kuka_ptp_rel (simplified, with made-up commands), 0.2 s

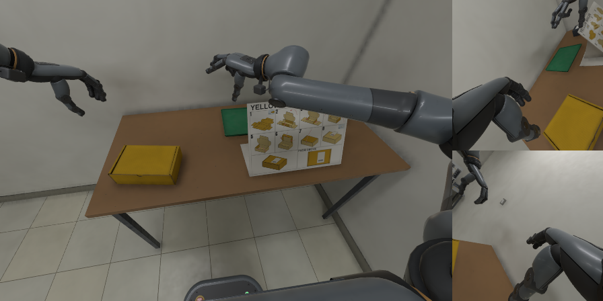R joints 69 72 -67 113 55 -17 38, 660 -64 1101, 41 40 -82, 59 57 57, 96, tips 17 -13 122, 29 106 123, 6 107 124, -13 40 67. L joints 117 96 -123 90 -45 43 147, 599 326 1097, 7 -5 -100, -87 49 -9, 52, tips 17 -12 124, 27 -81 125, 6 -81 125, -16 -81 121. Torso joints 626. Base. Head -7 49. Camera 129 -9 1378, 66 -8 -75, -12 -99 0

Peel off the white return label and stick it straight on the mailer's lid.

R: PTP_REL {A1 -0.14, A2 0.09, A3 0.17, A4 0.24, A5 -0.26, A6 -0.13, A7 0.20}
L: PTP_REL {A1 0.04, A2 0.16, A3 0.01, A4 0.11, A5 -0.04, A6 0.00, A7 -0.01}
L: GRIP(52.2)
SET_base({forward -37.6, left 1.9, turn_left -6.15})
